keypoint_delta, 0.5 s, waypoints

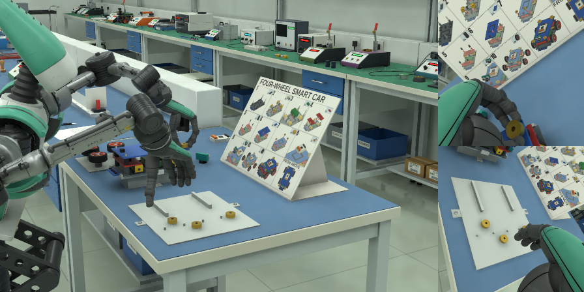R -121 445 1230, 0 100 0, 34 0 94, 96, tips 15 -21 118, 21 114 119, 4 115 121, -12 116 117, -27 111 98. L -107 471 1720, -1 100 0, -88 -1 -47, 17, tips 15 -32 124, 24 -63 125, 5 -63 124, -10 -40 63, -21 -39 57. Base. Camera 583, 0 27 96, 100 1 0

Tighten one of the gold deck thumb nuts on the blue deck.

R500500501500499500500499500t500501500i499500500m500500500r500500500l500502498 L500499501515501531485500470t501486496i498507498m500506498r500499494l500499496 B500500500
